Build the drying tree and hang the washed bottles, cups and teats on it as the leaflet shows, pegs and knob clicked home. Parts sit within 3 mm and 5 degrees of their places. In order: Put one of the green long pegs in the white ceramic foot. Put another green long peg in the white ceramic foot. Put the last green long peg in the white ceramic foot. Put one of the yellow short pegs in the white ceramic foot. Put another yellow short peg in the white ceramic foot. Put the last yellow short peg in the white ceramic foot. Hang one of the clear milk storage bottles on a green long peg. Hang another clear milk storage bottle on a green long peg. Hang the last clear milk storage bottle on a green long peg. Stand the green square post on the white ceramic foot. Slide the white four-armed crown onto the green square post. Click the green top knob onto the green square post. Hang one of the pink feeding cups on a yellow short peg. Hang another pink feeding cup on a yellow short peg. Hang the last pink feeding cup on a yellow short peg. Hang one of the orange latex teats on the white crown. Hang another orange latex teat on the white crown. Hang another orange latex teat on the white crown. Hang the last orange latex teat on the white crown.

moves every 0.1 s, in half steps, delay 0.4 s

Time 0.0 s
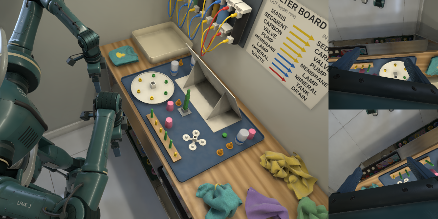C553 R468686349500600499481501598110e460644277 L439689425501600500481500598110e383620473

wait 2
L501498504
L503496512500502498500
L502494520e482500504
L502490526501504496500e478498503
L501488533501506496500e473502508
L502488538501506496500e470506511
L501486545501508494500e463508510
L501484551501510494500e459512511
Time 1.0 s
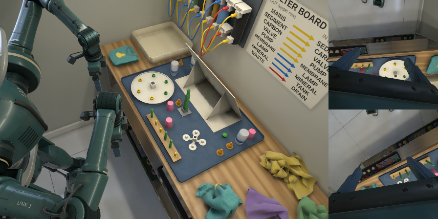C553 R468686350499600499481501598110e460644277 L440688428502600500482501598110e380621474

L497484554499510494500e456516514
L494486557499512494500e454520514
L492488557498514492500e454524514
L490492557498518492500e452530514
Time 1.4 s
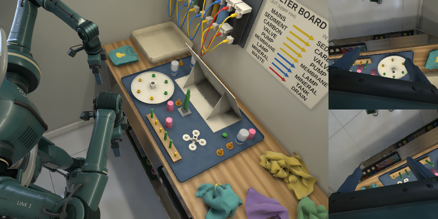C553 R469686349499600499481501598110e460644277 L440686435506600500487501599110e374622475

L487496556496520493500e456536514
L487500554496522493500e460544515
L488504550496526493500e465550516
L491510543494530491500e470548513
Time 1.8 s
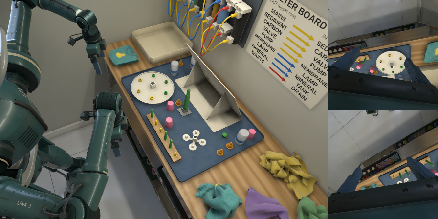C553 R468686349499600499481501598110e460644277 L439683447511599497496503600110e364627479

L492516537494534491500e476550511
L496520529494538491500e485560514
L500526520494542489500e497564513
L507528513494546489500e503560512
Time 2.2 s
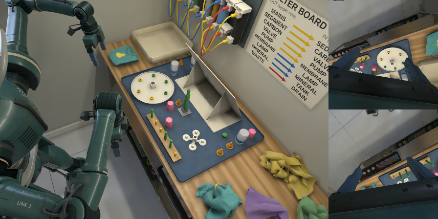C553 R468686349499600499481501598110e460644277 L436683459516598492514506599110e355637482

L513528503496550489500e515558511
L517528494497554488500e525558511
L524526487499558486500e532558507
Re498498500 L531524481499560486500e542550505
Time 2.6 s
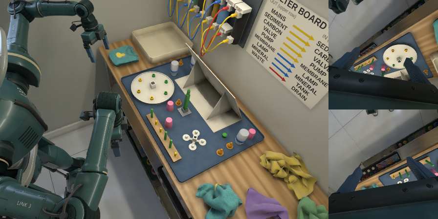C553 R468686349499600499481501598110e460644277 L435687465520596481542509590110e351649485

L533520474501562485500e548540504
L542514466504570483500e562532503
L541512464507566484500e566520500
L538506467509562486500e561512497
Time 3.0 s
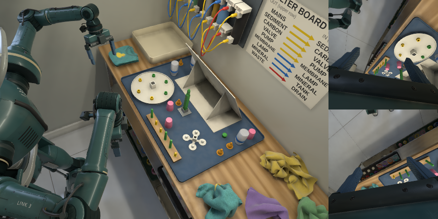C553 R469686349500600499481501598110e460644277 L440694464518593469578505562110e358664487

L538500467512562487500e564506494
L538496467512562487500e562494493
L536492468514560489500e561486491
L531488473514558491500e557480490
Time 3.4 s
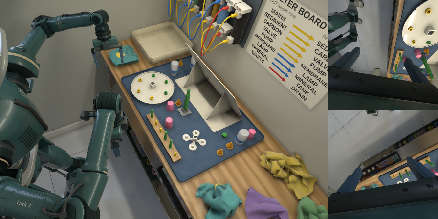C553 R469686349499600499481501598110e460644277 L447697458513593465597495524110e368669487

L529484475516554490500e553474489
L526482480516550490500e547470488
Re500500500 L523482485517546492500e540468487
L522482487517544494500e536466486
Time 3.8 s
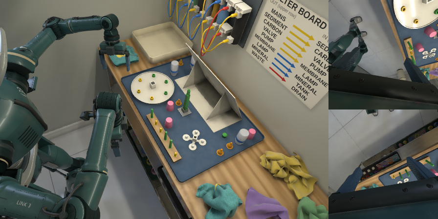C553 R469686349500600499481501598110e460644277 L455696451506595469596486477110e382668486

L520480489518538496500e535466484
L517480492516534499500e530468485
L514480497514530499500e524470487
L510482498514524497500e514474491
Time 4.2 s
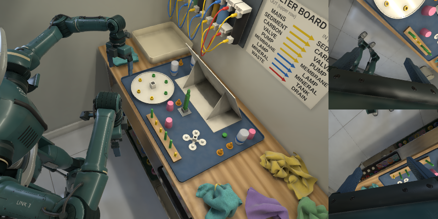C553 R468686349500600499481501598110e460644277 L461692446502598480579486440110e392662483

L508486498512520499500e512478491
L508488498508516500500e512482491
L506490501506512501500e507488494
L502494502504506499500e502492498
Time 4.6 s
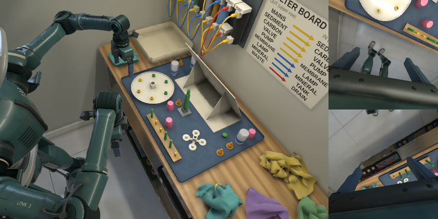C553 R468686349500600499481501598110e460644277 L465687445500600492560493420110e399655480

L502496500502502500500
hold
hold
hold
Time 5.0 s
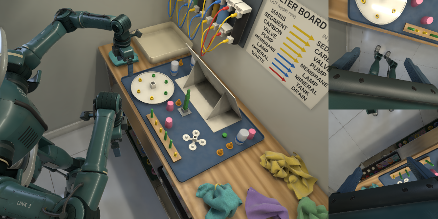C553 R468686349499600499481501598110e460644277 L466685445500600499549499413110e401651478

B500501499
B501504495
B502509490
L500502502 B504514485
B505519481
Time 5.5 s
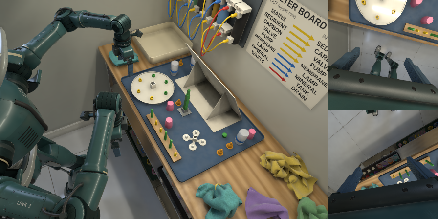C553 R468686349499600499481501598110e460644277 L466684445500600500549500413110e402650478

B506523476
B506526472
B507529468
B509532466
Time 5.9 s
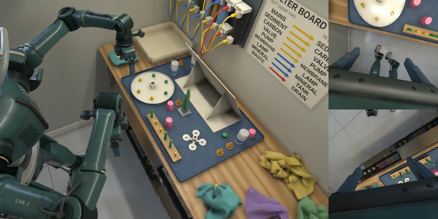C553 R469686350500600499484501599110e458644278 L469684445500600500546500411110e405650480

B510534463
B510536461
B510537460
B510537460
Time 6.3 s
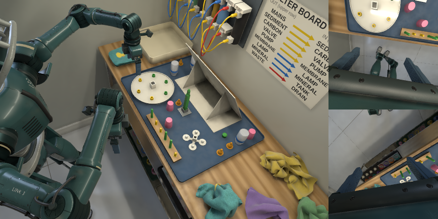C553 R469686353499600499492501600110e453644282 L477684448500600500539500408110e417650488

B510537461
B509536461
B509534463
B509532465
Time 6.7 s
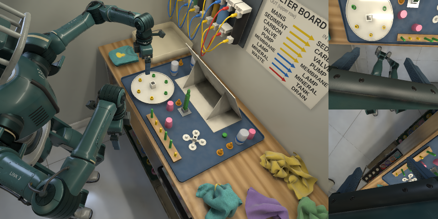C553 R470686357499600499505501600110e444644289 L491684450500600500526500404110e438650499

B508529469
B506526472
B505522476
B505518480
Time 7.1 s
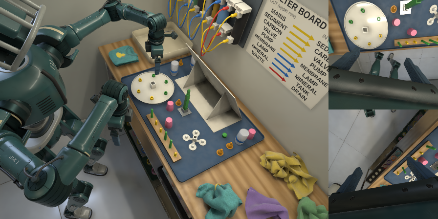C553 R472686361499600499515501599110e439644295 L502684451500600500516500401110e452650504

B504514485
B502510490
hold
hold
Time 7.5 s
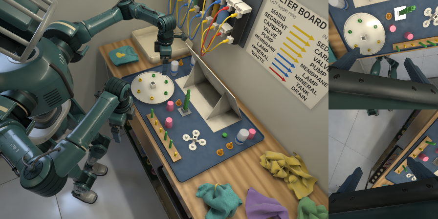C553 R473686363499600500524501597110e435644301 L511684451500600500508500400110e466650508

hold
hold
hold
hold
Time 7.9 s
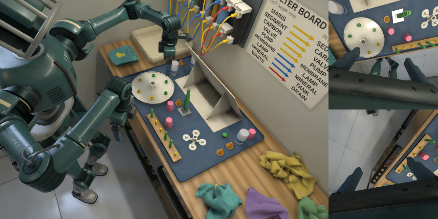C553 R474686364499600499527501596110e434644303 L514684451499600500505500400110e471650509

hold
hold
R500506500e500506500 L500506500e500506500
R500522500e500522500 L500522500e500522500
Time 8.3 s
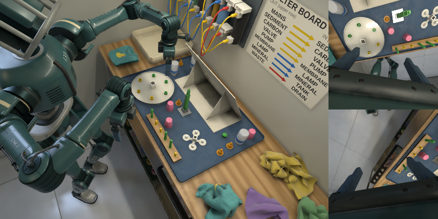C553 R473686364499600500527501596110e434644303 L514684450500600500505500400110e471650509

R500538500e500538500 L500538500e500538500
R500546500e500544500 L500546500e500544500
R500544500e500544500 L500544500e500544500
R500538500e500540500 L500538500e500540500
R500522500e500526500 L500522500e500526500
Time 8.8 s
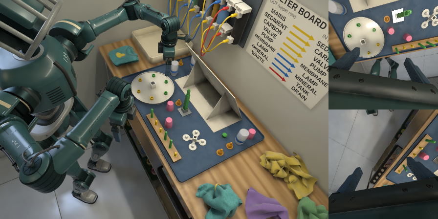C553 R473688364499600500527501596110e434646303 L514686450500600500505500400110e471652509

hold
hold
hold
hold
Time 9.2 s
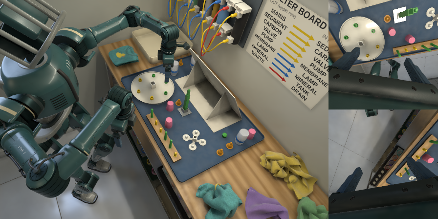C553 R473699364499600500527501596110e434657303 L514697450500600500505500400110e471663509

L518488506501496496460
L536472515502492489460
L563464525502490483460
L585466535503486477460
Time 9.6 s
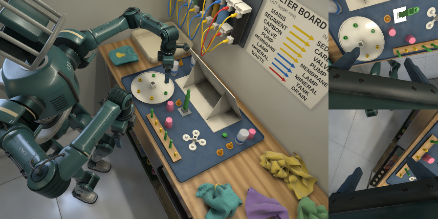C553 R473699364499600500527501596110e434657303 L514697450500600500505500400110e471663509

L599468540503482475460
L601470542505482474460
L599474542507484474460e511482475
L594476539507484474500
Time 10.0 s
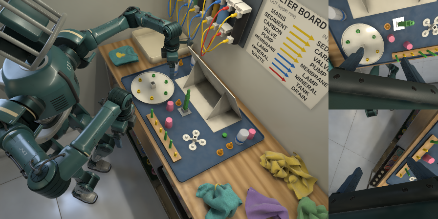C553 R473699364499600500527501596110e434657303 L524691454509600501511500401083e472661507

L575478533506488480500
L552484524503492487500
L527492513
L509498504501498496500
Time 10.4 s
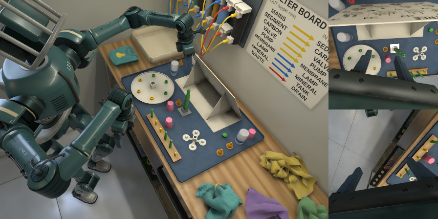C553 R473699364499600500527501596110e434657303 L542686462524597506522500403052e474658503

hold
hold
L487504488498502502500
L470508476497502505500
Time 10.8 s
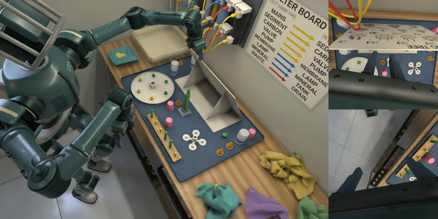C553 R473699364499600500527501596110e434657303 L554682467532594510529500404030e476657498

L453526463497502507500
L441544453496504511500
L436558448497506513500
L433560447497506513500e497518513
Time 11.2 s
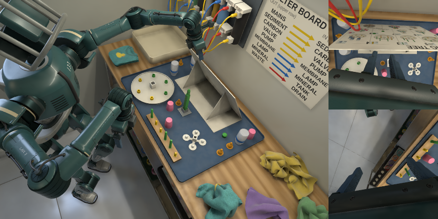C553 R473699364499600500527501596110e434657303 L552683465532594509528500404030e475657500

L431562447497504513500e496514511
L433560447497504513500
L434562449495506513500
L433562447495506513500
